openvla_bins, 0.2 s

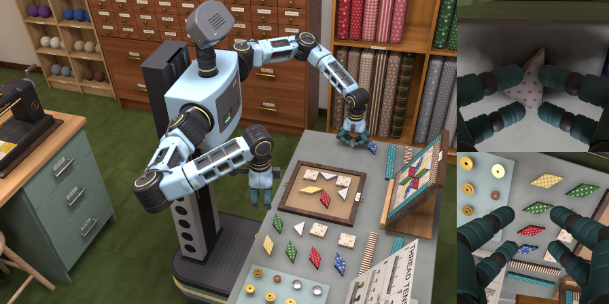R 99 138 1356, 10 76 65, 12 -65 75, 30, tips 19 -23 131, 19 23 131, -19 23 131, -19 -23 131. L 502 -32 1899, 9 76 64, 92 18 -35, 10, tips 19 12 109, 19 -15 110, -19 -14 110, -19 12 110. Base. Camera 1250, -10 -76 -64

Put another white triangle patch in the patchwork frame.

128 128 128 128 128 128 69 128 128 128 128 128 128 128 128 128 128 128 128 128 128 128 128 128 128 0 128 127 125 128 133 125 128 132 126 128 125 126 128 128 128
